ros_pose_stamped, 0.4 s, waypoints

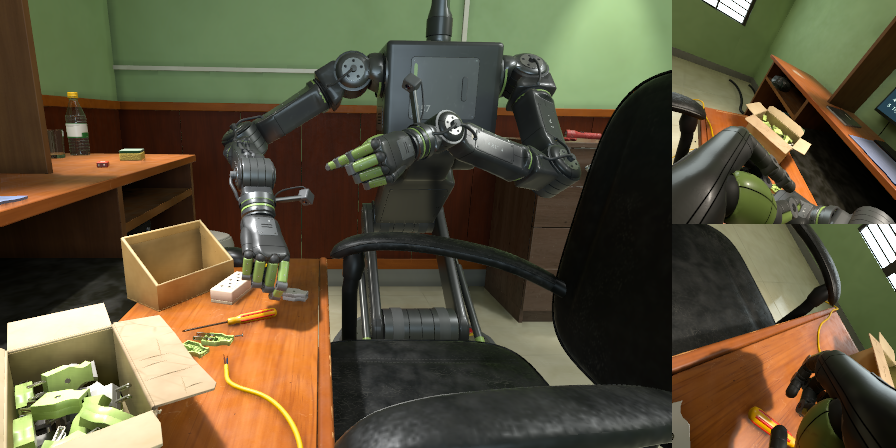R 477 -391 43, 7 -16 -98, 90 43 -1, 18, tips 17 24 107, 17 70 107, 6 44 74, -10 40 66, -21 39 59. L 449 -276 266, -12 -93 -36, -99 13 -1, 0, tips 15 -33 125, 17 -52 126, 6 -44 74, -10 -40 66, -21 -39 60. Camera 1155 -299 342, -97 4 -24, 4 100 1
right_pose: {position: {x: 0.4766, y: -0.3912, z: 0.0425}, orientation: {x: 0.529, y: 0.844, z: -0.049, w: 0.072}}
right_gripper: {position: 0.0181}
right_thumb: {thumb_x: 0.0169, thumb_y: 0.0237, thumb_z: 0.1067}
right_index: {index_x: 0.0169, index_y: 0.0701, index_z: 0.1074}
right_middle: {middle_x: 0.0063, middle_y: 0.0436, middle_z: 0.0739}
right_ring: {ring_x: -0.0099, ring_y: 0.0402, ring_z: 0.0657}
right_little: {little_x: -0.0214, little_y: 0.0395, little_z: 0.0593}
left_pose: {position: {x: 0.4486, y: -0.2757, z: 0.2660}, orientation: {x: 0.543, y: -0.619, z: 0.377, w: 0.424}}
left_gripper: {position: 0.0000}
left_thumb: {thumb_x: 0.0150, thumb_y: -0.0330, thumb_z: 0.1246}
left_index: {index_x: 0.0167, index_y: -0.0520, index_z: 0.1258}
left_middle: {middle_x: 0.0063, middle_y: -0.0439, middle_z: 0.0742}
left_ring: {ring_x: -0.0102, ring_y: -0.0402, ring_z: 0.0658}
left_little: {little_x: -0.0211, little_y: -0.0387, little_z: 0.0596}

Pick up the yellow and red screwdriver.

right_pose: {position: {x: 0.4759, y: -0.3944, z: 0.0290}, orientation: {x: 0.526, y: 0.846, z: -0.049, w: 0.072}}
right_gripper: {position: 0.0183}
right_thumb: {thumb_x: 0.0168, thumb_y: 0.0235, thumb_z: 0.1058}
right_index: {index_x: 0.0164, index_y: 0.0702, index_z: 0.1074}
right_middle: {middle_x: 0.0063, middle_y: 0.0436, middle_z: 0.0740}
right_ring: {ring_x: -0.0099, ring_y: 0.0402, ring_z: 0.0658}
right_little: {little_x: -0.0212, little_y: 0.0395, little_z: 0.0593}
left_pose: {position: {x: 0.4487, y: -0.2757, z: 0.2660}, orientation: {x: 0.543, y: -0.619, z: 0.376, w: 0.424}}
left_gripper: {position: 0.0003}
left_thumb: {thumb_x: 0.0150, thumb_y: -0.0413, thumb_z: 0.1248}
left_index: {index_x: 0.0172, index_y: -0.0503, index_z: 0.1252}
left_middle: {middle_x: 0.0062, middle_y: -0.0440, middle_z: 0.0742}
left_ring: {ring_x: -0.0105, ring_y: -0.0401, ring_z: 0.0664}
left_little: {little_x: -0.0207, little_y: -0.0387, little_z: 0.0593}
